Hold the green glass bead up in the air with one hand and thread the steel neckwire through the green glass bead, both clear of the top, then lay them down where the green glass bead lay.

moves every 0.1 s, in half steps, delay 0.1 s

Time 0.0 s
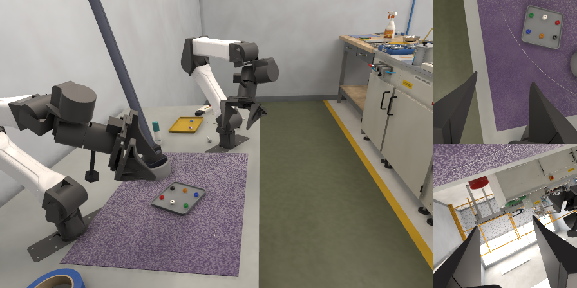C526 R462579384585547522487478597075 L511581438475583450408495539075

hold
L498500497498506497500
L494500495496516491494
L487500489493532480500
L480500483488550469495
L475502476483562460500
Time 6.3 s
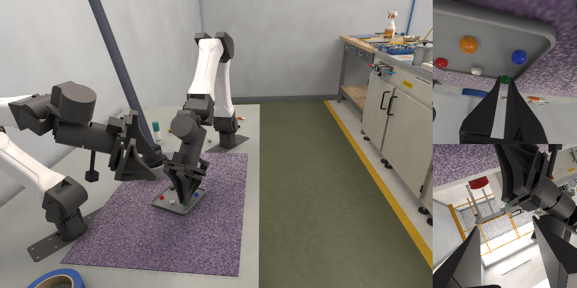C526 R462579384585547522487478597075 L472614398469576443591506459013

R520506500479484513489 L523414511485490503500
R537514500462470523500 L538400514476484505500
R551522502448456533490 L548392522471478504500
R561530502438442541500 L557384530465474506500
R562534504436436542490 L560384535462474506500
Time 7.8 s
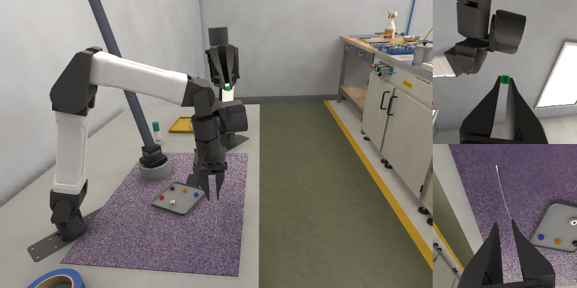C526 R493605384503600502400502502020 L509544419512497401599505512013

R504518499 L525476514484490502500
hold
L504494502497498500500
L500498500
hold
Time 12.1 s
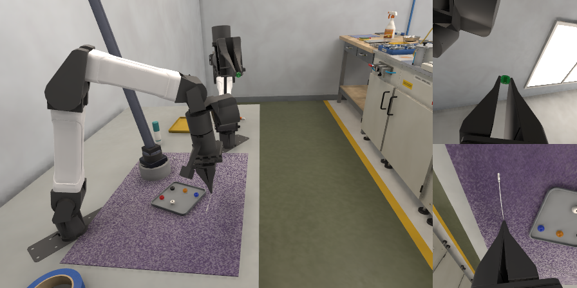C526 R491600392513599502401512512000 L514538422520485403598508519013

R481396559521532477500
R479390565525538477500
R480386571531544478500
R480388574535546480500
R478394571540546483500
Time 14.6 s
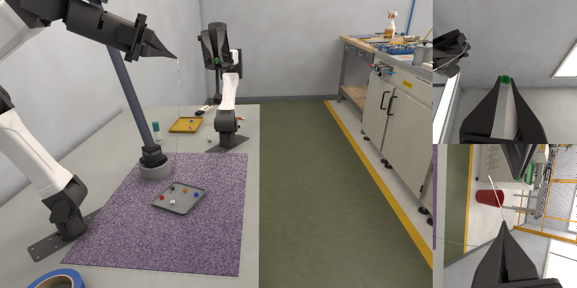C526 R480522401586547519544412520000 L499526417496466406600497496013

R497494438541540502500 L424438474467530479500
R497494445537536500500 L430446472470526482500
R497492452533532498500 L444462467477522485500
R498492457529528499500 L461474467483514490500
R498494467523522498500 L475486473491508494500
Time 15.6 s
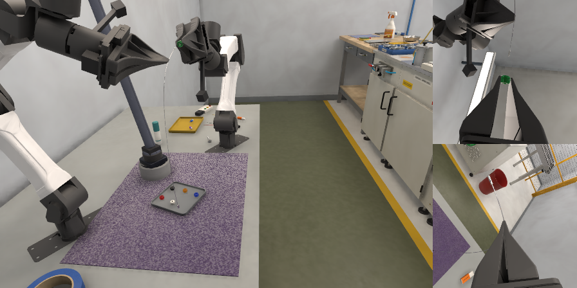C526 R479521382590544501541416464000 L482514407469447421595479477013

R500498500
hold
hold
hold
hold
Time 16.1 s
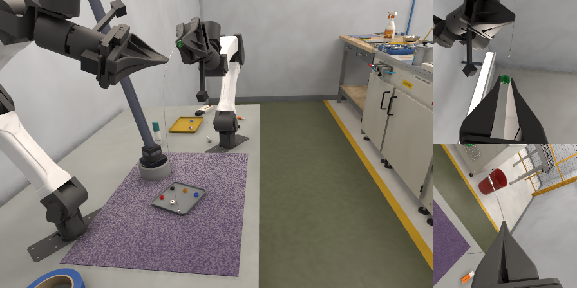C526 R479520382590544501541416464000 L482514407469447421595479477013

L498494494502498499500
L497494485506494498500
L497498480509492498500
L495502479506494498500
L496502481504496499500
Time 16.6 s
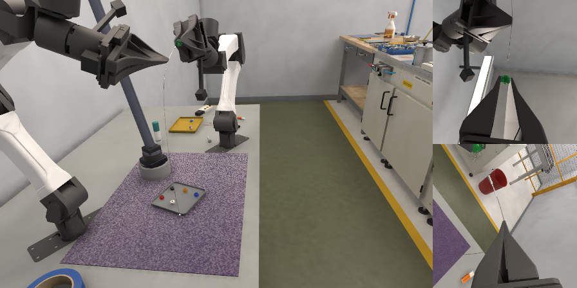C526 R479520382590544501541416464000 L481514404471450418596480479013

L498502487
L500500493
hold
hold
hold
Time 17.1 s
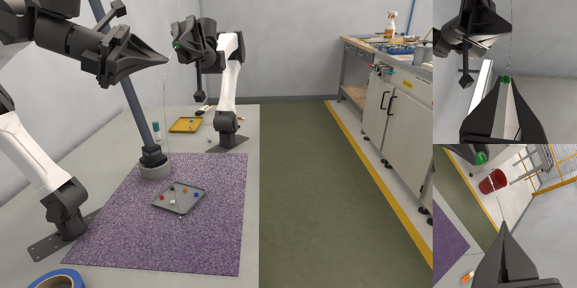C526 R479520382590544501541416464000 L481514402472452417596480479013

hold
L502496496
L504496492
L503496490
L502496489
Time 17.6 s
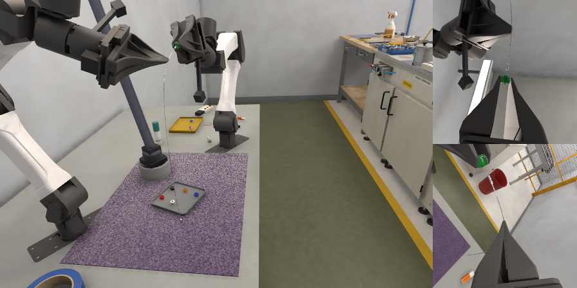C526 R479520382590544501541416464000 L481514401472452417596480480013

L501496492
L500496493
hold
hold
hold
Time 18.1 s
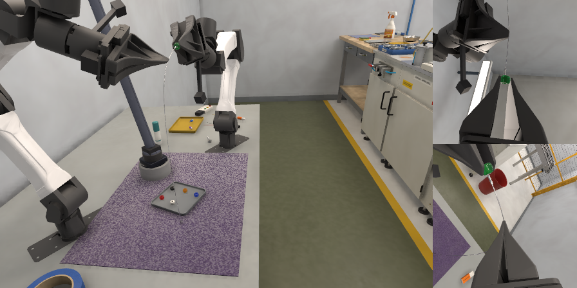C526 R479520382590544501541416464000 L481515399473452416596479480013

hold
hold
hold
L497496500
L496496495
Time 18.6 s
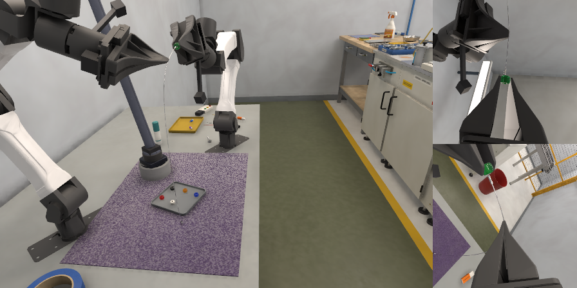C526 R479520382590544501541416464000 L481515399473452416596479480013

L497496492
L496498491
L496498488
L497498485
L495498484
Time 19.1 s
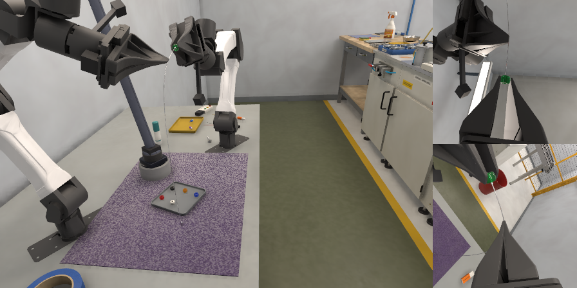C526 R479520382590544501541416464000 L481515396473452416596479480013

L495500479
L495502476
L494502475
L495502474
L495504474
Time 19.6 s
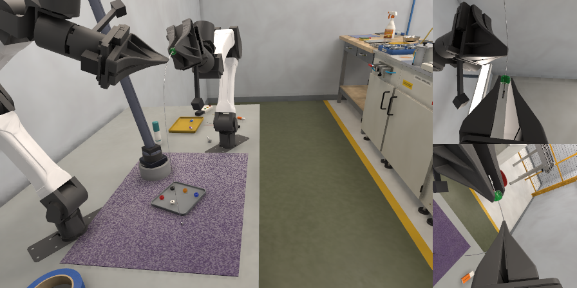C526 R479520382590544501541416464000 L480516391473452417596479480013

L495504476
L496502481
L498498487
hold
hold
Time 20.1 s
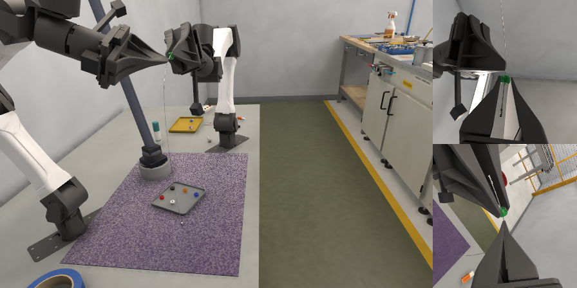C526 R479520382590544501541416464000 L479517386473452417596479480013

hold
L498496501498502501521
hold
hold
hold
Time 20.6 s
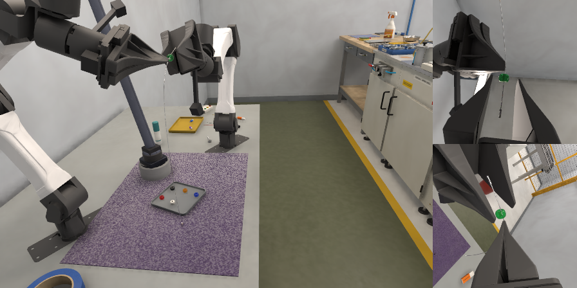C526 R479520382590544501541416464000 L480517386473452417596480480034

hold
hold
L498498501
L500504503
L503514508
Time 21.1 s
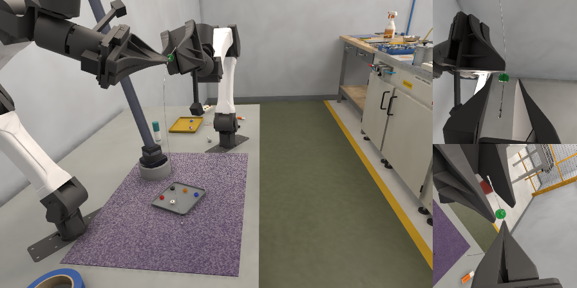C526 R479520382590544501541416464000 L480517386473452417596480480034

L508532514500500500500
L515544524
R500498493502502499500 L525550534508494501500
R501498484502504499500 L538554544517488503500
R501500474499506498500 L553556553528480507500
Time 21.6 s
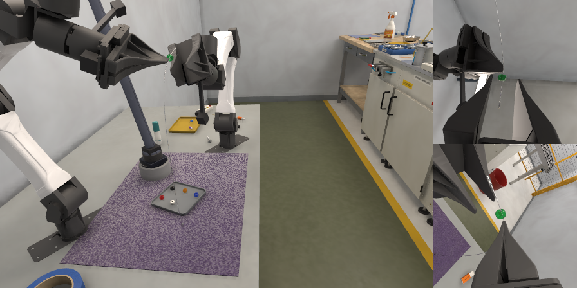C526 R479520381590544500541417463000 L483526391475455414596480482034

R504500465499508498500 L564562560538474507500
R503500453498512497500 L570562565544468510500
R500500443498514497500 L571564570545466511500
R500502428498516497500 L571564570545466514500
R502502414496520495500 L571560570542466516504
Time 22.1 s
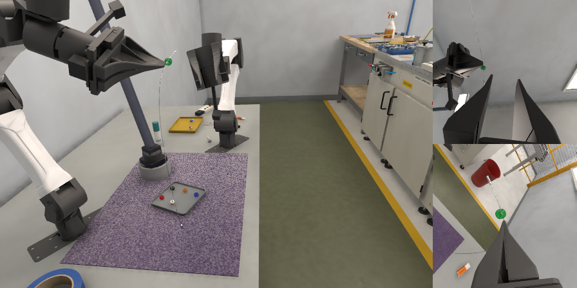C526 R479521371590543491536416460000 L498540406497483402599489499034

R503500399495524496500 L571558570540464518500
R503500389494526495500 L572558571540464518509
R504500378494528495500 L572558571540462520500
R504500373495530496500 L570558572538462522510
R500512376496528498500 L570558572538462524500
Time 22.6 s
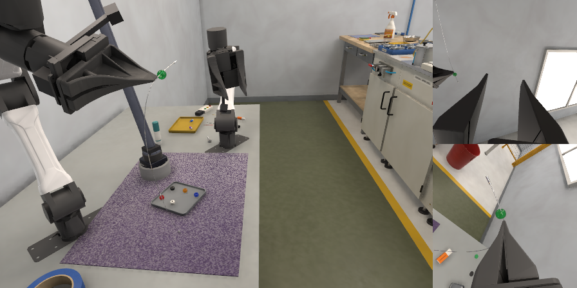C526 R480522345587540470525414456000 L514553422525516404597499525056

R498522385497526502500 L569556574536462526508
R495532402496522505500 L566552573535462527500
R492538422499518508500 L562552571532464526507
R487542445500512510500 L557550567530466528500
R482550466502508513500 L551550562527468527503
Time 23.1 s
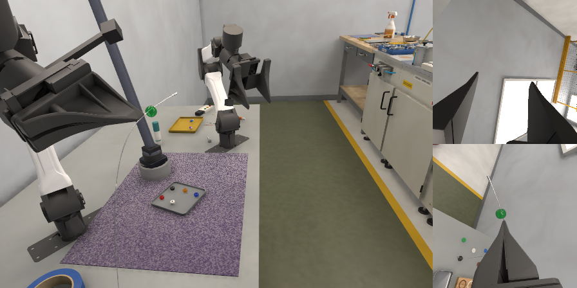C526 R479527324579542455519414453000 L529564437544544422586504551072

R477556489503504515500 L540538548521476522500
R474564512506500518500 L526526533513484515500
R472574540508492521500 L513514518508492507500
R472582563509486526500
R472586583510482527500 L498502501501502502500
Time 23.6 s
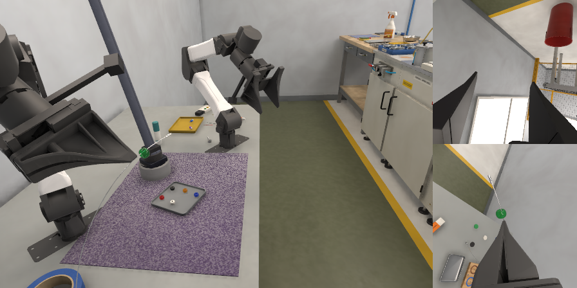C526 R474541323573553456529419450000 L538572447550562439574507567075

R472586597512478526500
R471586606513474528500
R475586608511472529500
R479584607511470529500
R485584608512470531500
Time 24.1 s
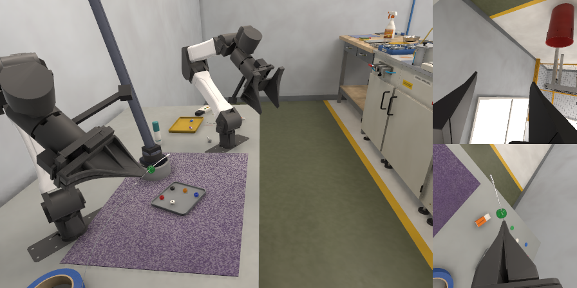C526 R468562347565573477557434452000 L538572447549562439574507567075

R491588606512472533500
R497592604512472536500
R501596603512474536500
R504598604510476535500
R505594595508480531500
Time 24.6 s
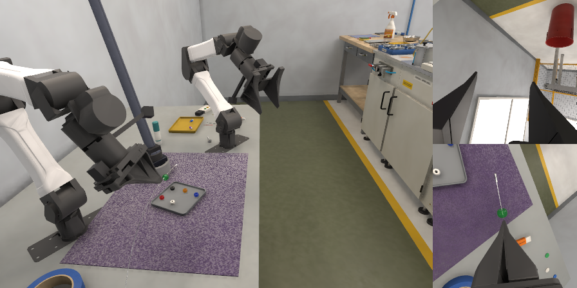C526 R467580370549587497580454462000 L538572447549562439574507567075

R510586587506484528500
R513576575503488525500
R513570565502490523500
R510560555501492519500
R510552547501494514500
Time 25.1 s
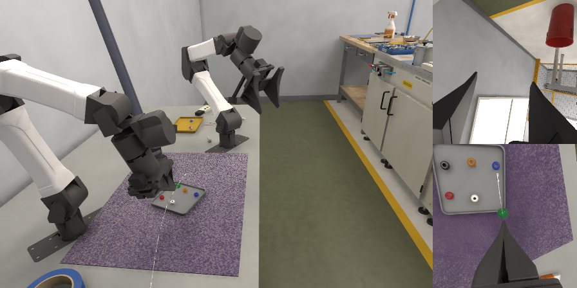C526 R469601391526596507593477472000 L538572447549562439574507567075

R508542538500496510500
R507532530499498506500
R507524520498498504500
R507516512
hold
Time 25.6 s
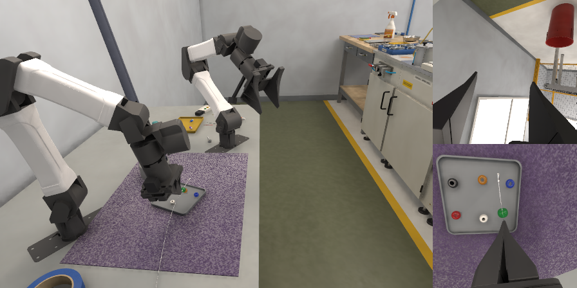C526 R470609399519598507596484476000 L538572447549562439574507567075

hold
hold
hold
hold
hold
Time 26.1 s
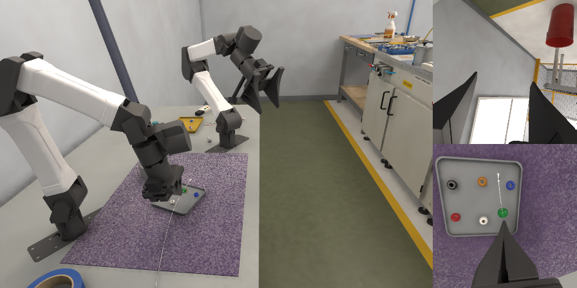C526 R470610399518598507596484476000 L538572447549562439574507567075

hold
R502502499
R502506496
R503512490
R503520483
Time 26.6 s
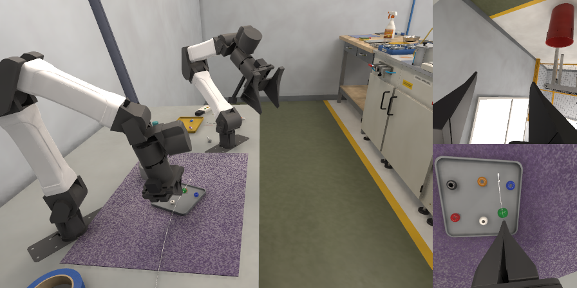C526 R470610399519598507596484476000 L538572447549562439574507567075

R503526478
R503526478
R504526482
R503522490
R502518496
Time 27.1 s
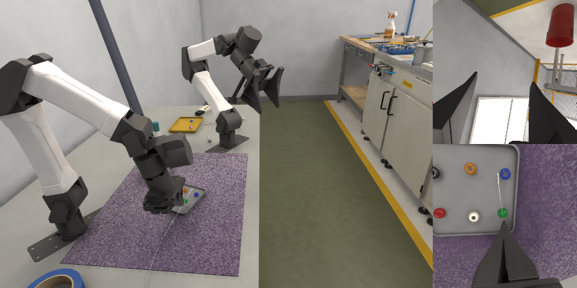C526 R471616394519598506596484475000 L538572447549562439574507567075

R502514499
hold
hold
hold
R500502500500498500512
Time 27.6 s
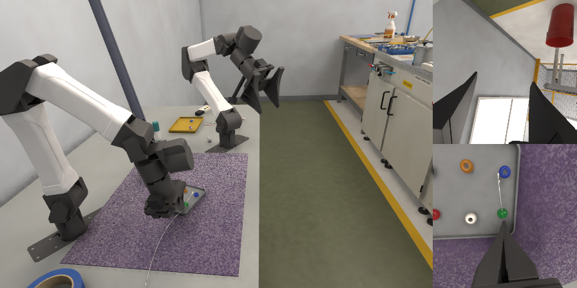C526 R471618394519598507595483475000 L538572447549562439574507567075

hold
hold
R500496500
R500490500502500499508
R497482500
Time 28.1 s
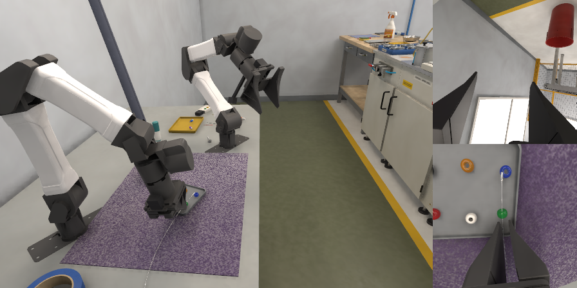C526 R471618394518598507596484476020 L538572447549562439574507567075

R496476498500500500518
R494472499
R493470498500498500500
R495478496
hold
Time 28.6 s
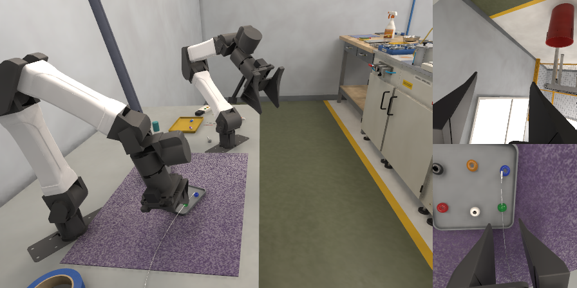C526 R470612393519598507596483476038 L538572447549562439574507567075

hold
R498498501
R498498501500500500504
R498490501
R497482500500500500510
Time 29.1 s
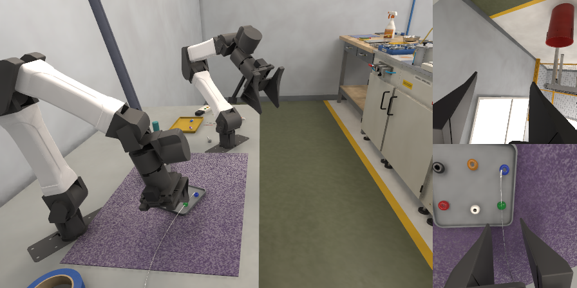C526 R470611393519598507596483476042 L538572447549562439574507567075

R493464490499502496500
R486448478497504490511
R474440455495506476500
R463438433491508464509
R456444420489510458500
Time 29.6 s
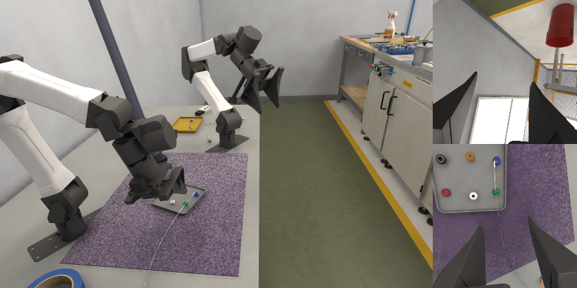C526 R467601387530595504592472473072 L538572447549562439574507567075

R455450419491512457503
R461462434492508466500
R472474456495504476500
R483484477498502487500
hold
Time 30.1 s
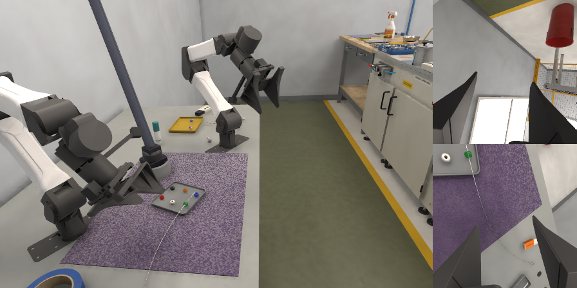C526 R459592371555584494579446469075 L538572447549562439574507567075

hold
R498502501
hold
hold
hold
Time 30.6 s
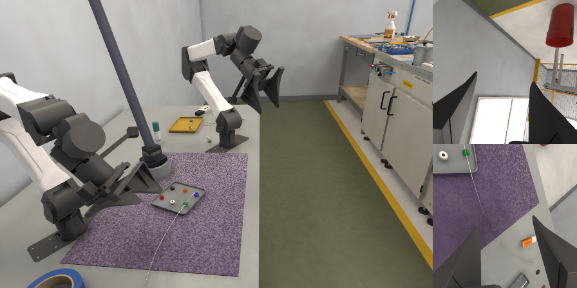C526 R459591371556583494578445469075 L538572447549562439574507567075

hold
hold
hold
hold
hold
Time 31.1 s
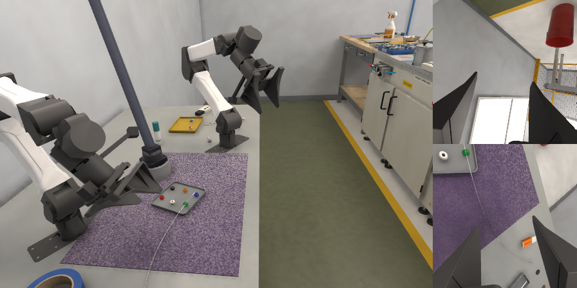C526 R459591371556583494578445469075 L538572447549562439574507567075

done
